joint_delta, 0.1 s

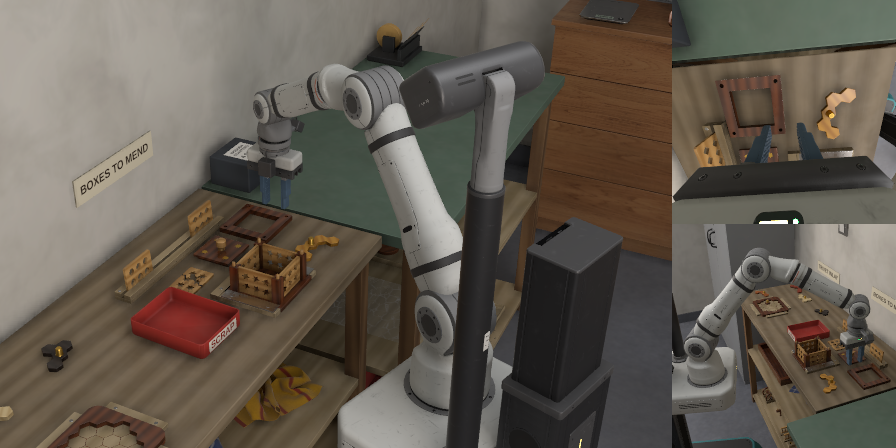R joints 12 33 86 0 61 61, 639 -126 90, 0 1 -100, -96 -29 -1, 36. Torso joints 432. Base. Camera -743 1175 1167, 58 -63 -51, -73 -68 1

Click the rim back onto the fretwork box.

R506540489499468495500 B500500500
